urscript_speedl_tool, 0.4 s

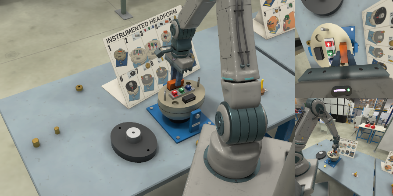R 112 920 1133, -6 100 -4, -52 0 85, 21. Base. Camera 1079, 0 66 75, 100 -1 0

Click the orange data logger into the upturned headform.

speedl(in_tool([-0.002, 0.001, 0.009, 0.01, -0.10, 0.00]), a=5)
rq_move(255)
set_base([0.000, 0.000, 0.000])
